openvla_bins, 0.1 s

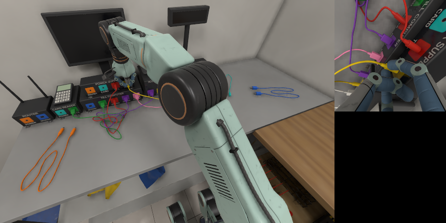R -194 -133 635, -10 48 87, -41 -82 40, 17, tips 0 28 102, 9 -3 142, -10 -4 143. Base. Head -21 47. Camera 490, 0 -68 -73

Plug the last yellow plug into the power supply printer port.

128 128 128 128 128 128 40 128 128 128 128 128 128 128 128 128 128 128 128 128 128
